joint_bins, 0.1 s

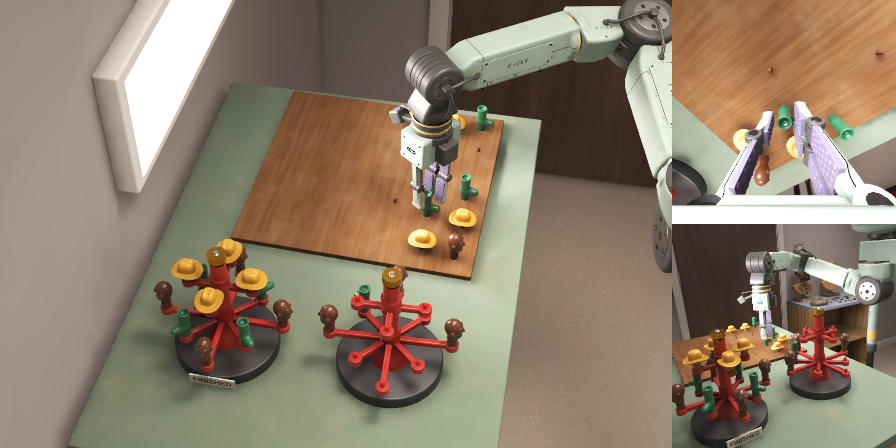R joints 69 107 -81 114 -71 91 75, 652 -66 58, 0 0 -100, -47 -88 0, 25. Torso joints 617. Base. Camera 300 1208 1320, 26 -65 -71, -93 -36 -2

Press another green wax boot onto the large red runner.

128 128 128 128 128 128 128 1 128 128 128 128
